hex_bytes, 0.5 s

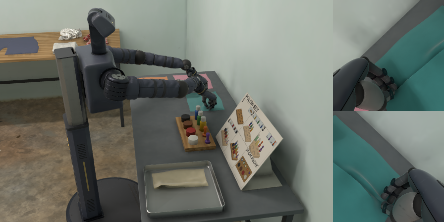R 249 1054 1849, 1 100 0, 97 -1 25, 1, tips 16 41 122, 23 57 126, 6 55 124, -10 43 56, -22 42 51. L 220 1055 2048, 0 100 0, -100 0 -2, 0, tips 16 -46 121, 24 -53 125, 6 -50 123, -10 -43 56, -22 -42 51. Base. Camera 1070, -1 50 86, 100 1 0

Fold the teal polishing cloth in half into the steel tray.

7FD7F18087E97F98038277E66398518199B582180F96F8398027EC8598087E38448038087FB82A7FE81A8117E5A1E86381C62D83880466484880881D84B80881785C800800800
